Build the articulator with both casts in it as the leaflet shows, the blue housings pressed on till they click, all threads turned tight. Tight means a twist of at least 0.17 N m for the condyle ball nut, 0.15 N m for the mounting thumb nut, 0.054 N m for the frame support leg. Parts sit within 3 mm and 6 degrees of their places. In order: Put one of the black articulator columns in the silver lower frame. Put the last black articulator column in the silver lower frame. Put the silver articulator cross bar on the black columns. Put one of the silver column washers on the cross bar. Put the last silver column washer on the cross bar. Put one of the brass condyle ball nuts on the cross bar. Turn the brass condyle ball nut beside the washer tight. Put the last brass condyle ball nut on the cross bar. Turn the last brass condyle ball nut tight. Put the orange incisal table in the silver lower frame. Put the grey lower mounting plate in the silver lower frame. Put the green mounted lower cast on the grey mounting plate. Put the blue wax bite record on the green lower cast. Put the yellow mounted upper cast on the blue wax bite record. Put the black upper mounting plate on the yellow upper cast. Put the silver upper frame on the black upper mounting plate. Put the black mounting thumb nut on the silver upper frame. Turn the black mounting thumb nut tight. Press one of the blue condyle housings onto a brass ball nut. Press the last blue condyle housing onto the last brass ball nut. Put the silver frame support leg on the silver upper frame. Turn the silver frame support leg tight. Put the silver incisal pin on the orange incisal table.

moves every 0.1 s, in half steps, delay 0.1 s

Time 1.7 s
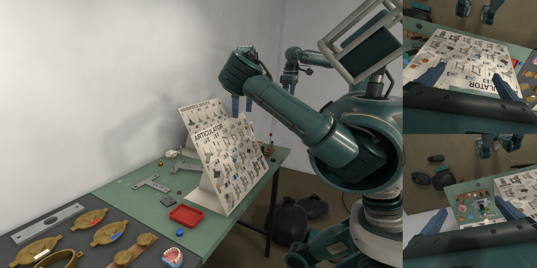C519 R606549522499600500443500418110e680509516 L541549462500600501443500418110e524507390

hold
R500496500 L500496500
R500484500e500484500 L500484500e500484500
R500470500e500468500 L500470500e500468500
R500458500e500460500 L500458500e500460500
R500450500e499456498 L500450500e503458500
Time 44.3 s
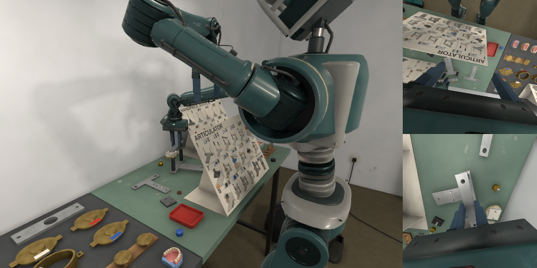C519 R472597500500600501403500525021e545530507 L507530443500600500442500418110e475480375

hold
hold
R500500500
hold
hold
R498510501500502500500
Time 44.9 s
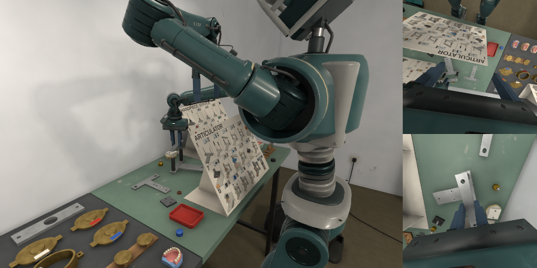C519 R471597500500600500403500525021e545530507 L507530443500600500442500418110e475480375

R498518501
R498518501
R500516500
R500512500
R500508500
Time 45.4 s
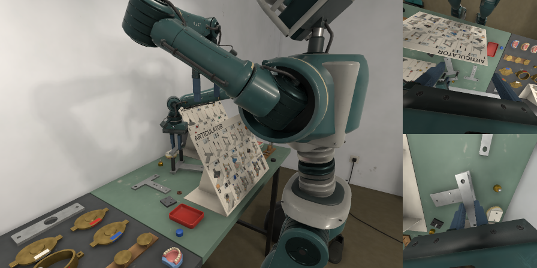C519 R471601500500600500403500526021e544532506 L507530443500600500442500418110e475480375

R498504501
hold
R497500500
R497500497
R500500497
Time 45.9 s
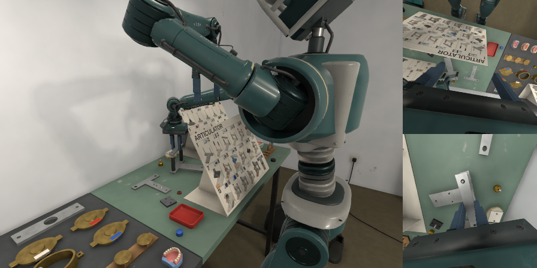C519 R471602500500600500403500526021e544533505 L507530443500600500442500418110e475480375

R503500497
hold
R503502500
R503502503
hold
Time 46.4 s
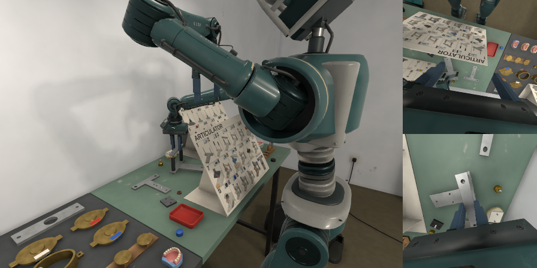C519 R471602500500600501403500526021e544532506 L507530443500600500442500418110e475480375

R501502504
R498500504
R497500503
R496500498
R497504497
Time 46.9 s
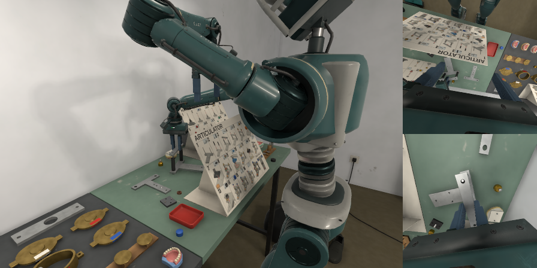C519 R471602501501600500403500526021e544533506 L507530443500600500442500418110e475480375

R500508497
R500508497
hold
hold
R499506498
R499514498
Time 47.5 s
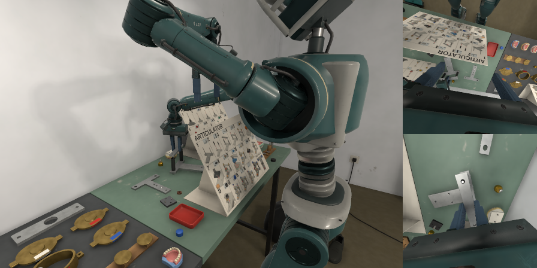C519 R471604501500600501403500526021e544533505 L507530443500600500442500418110e475480375

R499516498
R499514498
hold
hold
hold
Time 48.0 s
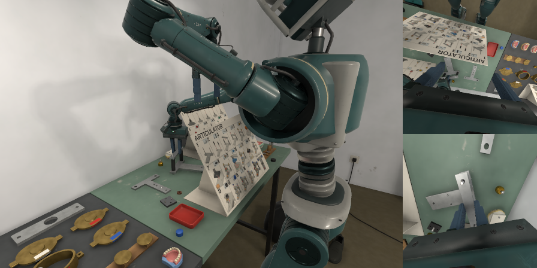C519 R471607501501600501403500526021e544535504 L507530443500600500442500418110e475480375

R500500497498500501511
hold
R500500500
hold
hold
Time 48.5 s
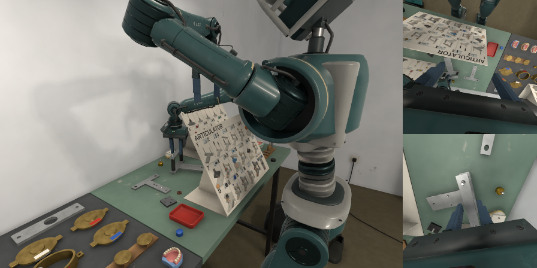C519 R471607500500600500403500526032e544535505 L507530443500600500442500418110e475480375

hold
R500480500
R503458503500500500493
R518440519500504500500
R537434537502508499500
R558436553502510499500
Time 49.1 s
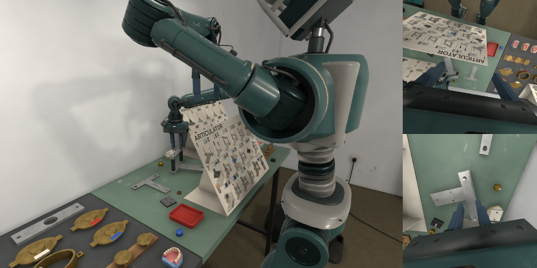C519 R473599502500600500404500527025e546531509 L507530443500600500442500418110e475480375

R574440561500514500500
R586444562499516498500
R590450561499516498500
R594456556500516500500
R598458552499518498500
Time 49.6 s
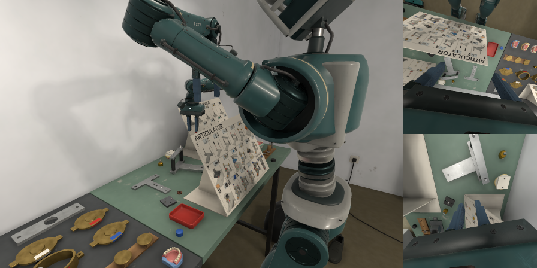C519 R493582517500600500408499539025e567522528 L507530443500600500442500418110e475480375

R603462548499518498500
R606464546499518498500
R608470539499518498500e608480523
R610472535500518497500e609486515
R612476531500518497500e610496506
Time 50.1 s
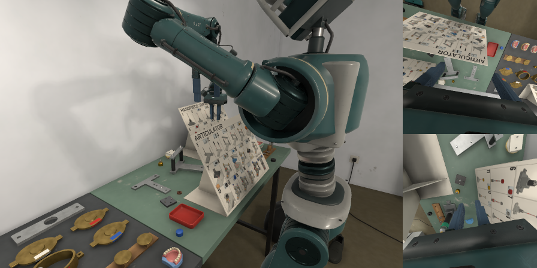C519 R522572529499600500416499554025e596516538 L507530443500600500442500418110e475480375

R615482525499518498500
R617486519500518500500
R618492513500520500500
R619500507499520498500
R617510501499518498500
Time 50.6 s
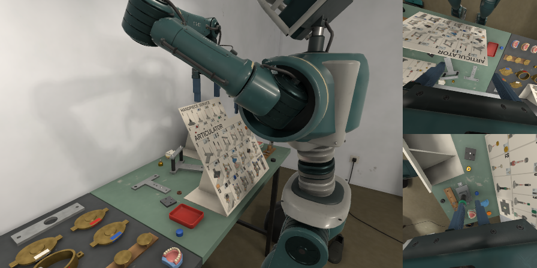C519 R554567535499600501427499568025e629517536 L507531443500600500442500418110e475480375

R614526495499516498500
R609544492499516498500
R588570488499512498500e579512442
R560590488499508498500e551510459
R531606493e519504485 Le501504502
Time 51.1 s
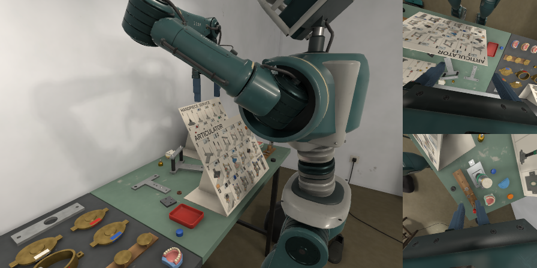C519 R585580533500600500438500579025e659522519 L507531443500600500442500418110e475480375

R509612498502502499500
R500614500
R500608500
R500580500
R500552500
